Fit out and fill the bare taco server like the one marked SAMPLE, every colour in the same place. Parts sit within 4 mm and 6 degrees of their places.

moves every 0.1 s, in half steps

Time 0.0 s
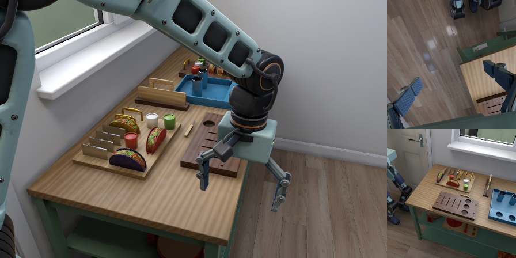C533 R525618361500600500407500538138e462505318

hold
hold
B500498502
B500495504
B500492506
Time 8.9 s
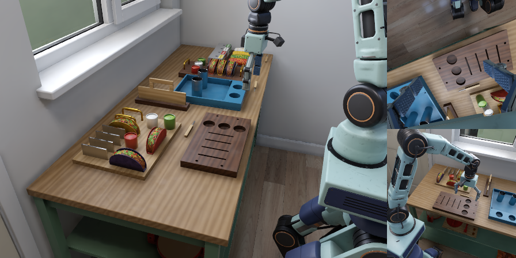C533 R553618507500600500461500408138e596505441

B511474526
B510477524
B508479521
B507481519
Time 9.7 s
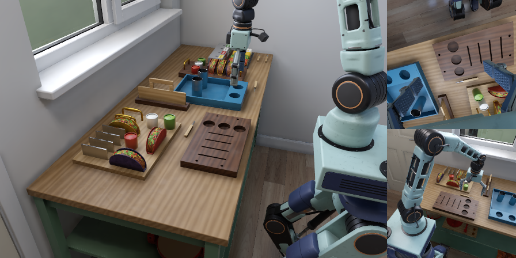C533 R542618516500600500472500404138e592505457

B503492507
B502495505
hold
hold
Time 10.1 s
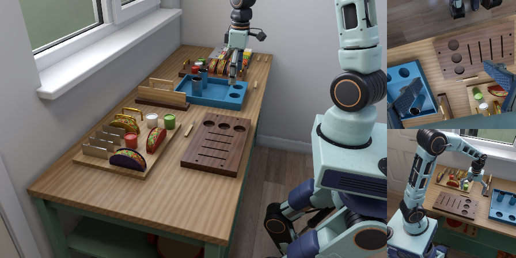C533 R541618517500600500473500404138e591505459

hold
hold
hold
R500506500
R500518500e500518500
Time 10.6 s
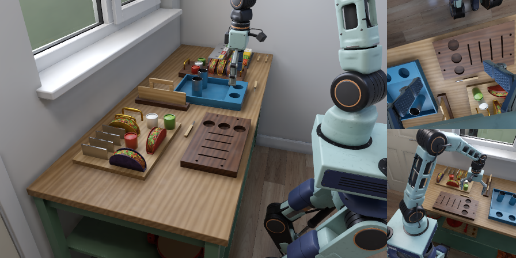C533 R541619517499600500473500404138e591505459

R500532500e501534498
R500544500e500544500
R500550500e498544504
R500552500e498544504
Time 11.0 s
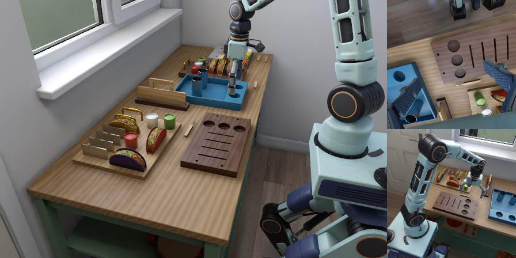C533 R541629517500600500473500404138e591513459

R500546500e499542502
R500538500e500540500
R500538500e501540498
R500540500e501540498
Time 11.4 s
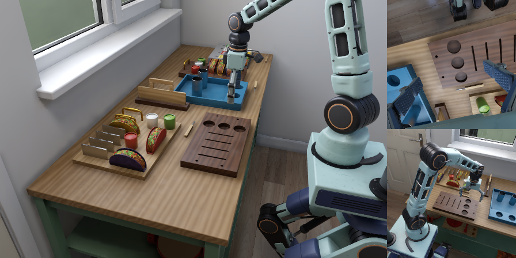C533 R541639517499600500473500404138e591522460

R500538500e501540498
R500538500e500540500
R500540500e500542500
R500538500e501542498
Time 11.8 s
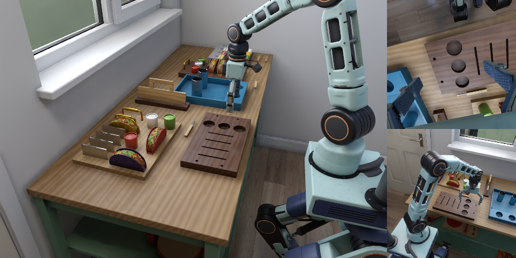C533 R541647517500600500473500404138e591532459

R500524500e503536495
hold
hold
hold
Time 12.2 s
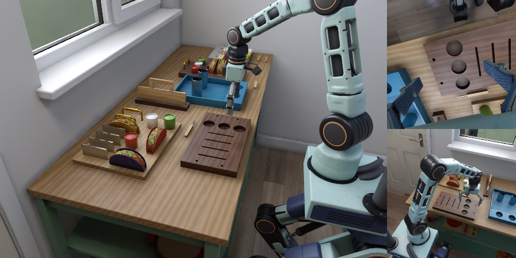C533 R541649517499600500473500404138e592536459

hold
hold
R490500497500500500460
R474500493501500503460
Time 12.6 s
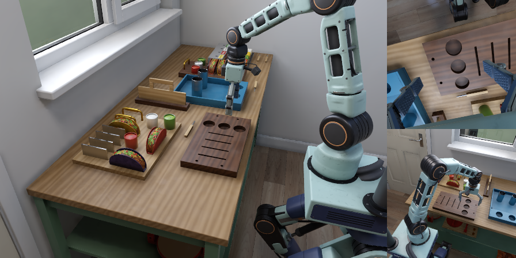C533 R540649516499600500473500404134e591536459

R451496485502500505460
R431492481502502505460
R412490478503502506460
R402492475502500508460
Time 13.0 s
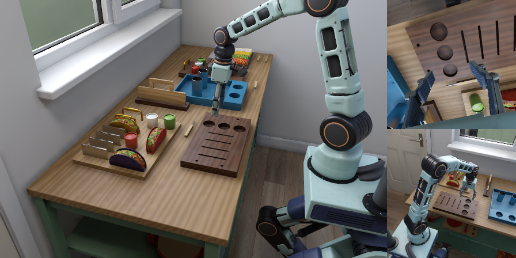C533 R523647512495600502472500404080e587537459

R400490471503500511460
R401490472503502511460
R400488471503502511463
R397490472502500510500
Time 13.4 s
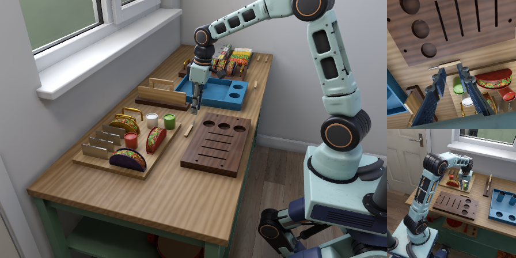C533 R502645505488599504471500404023e579540459

R397490472502500510500
R397490472503500511500
R397488472503502511500
R399488473503502511500
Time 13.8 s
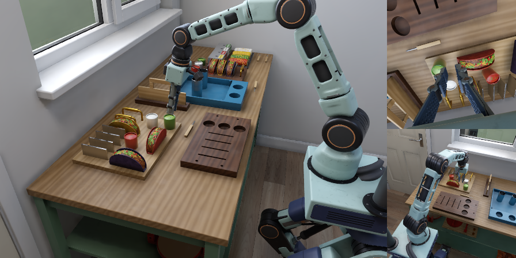C533 R479643499482598505470500404022e569545460

R399490473503500511500
R399490473503500511500
R399490473503502511500
R399490473503502511500
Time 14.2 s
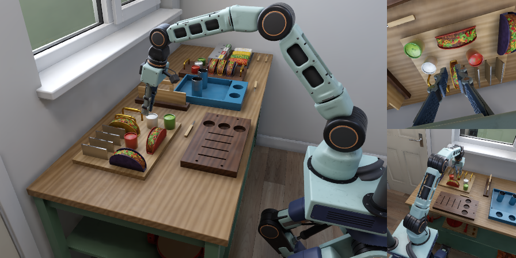C533 R457640493475597508470500405022e557553459

R399490473503500511500
R400492474503500511500
R399496473503502511500
R405502474504502509500
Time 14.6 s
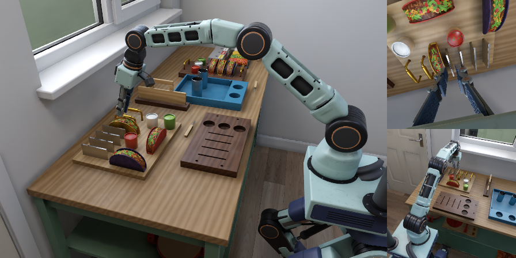C533 R435639487469595510469500405022e544566457

R419512477504500509500
R439518483502500508500
R462518491
R483518498
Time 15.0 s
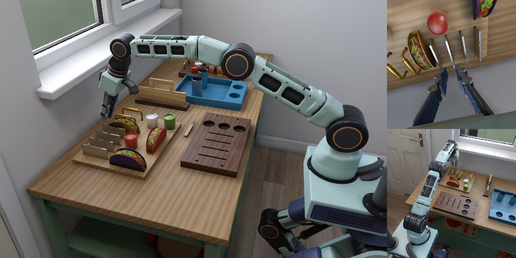C533 R424643483466593511469500405022e534580455

R493510501501500503500
hold
hold
hold
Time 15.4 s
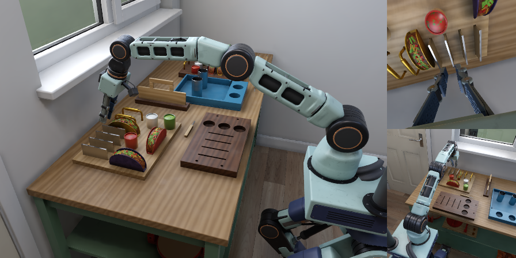C533 R424644484465593512469500405022e533580455

R502508501
R503520499
R502536496
R502550496
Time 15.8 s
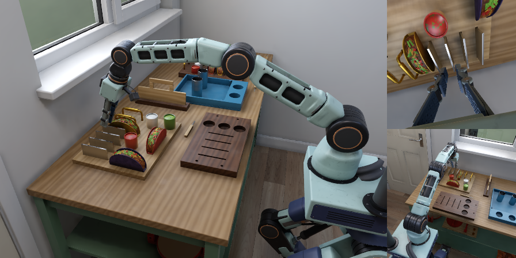C533 R424649483465593512469500405022e534580455

R500560496499498502500
R502560496
R501552498
R500540500
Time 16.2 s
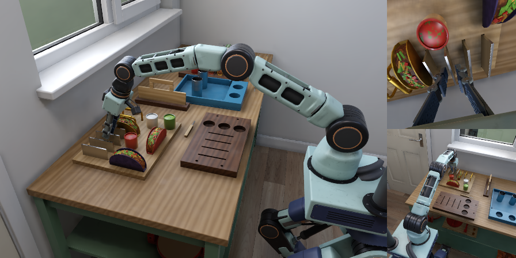C533 R424661483464593511470499405022e534581455

R500526500
R500514500
R500506500
hold
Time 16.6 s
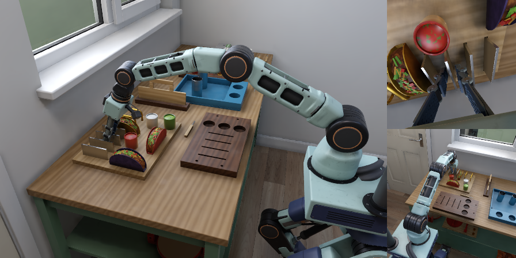C533 R424665483464593511470499405022e533582455

hold
R500498500500500500478
hold
hold
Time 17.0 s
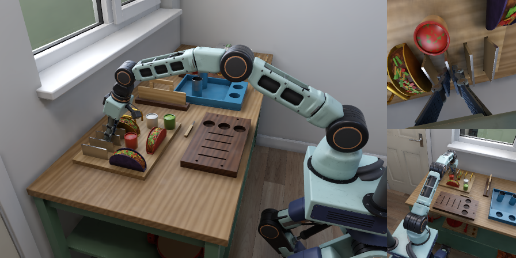C533 R424664483464593511469499405005e533582455

hold
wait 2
R500498500
R500488500
R500472500
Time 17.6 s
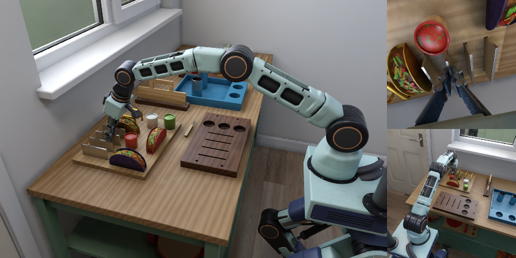C533 R424664483464593511469499405004e533581455

R500446500
R503426499
R519414499
R539412496
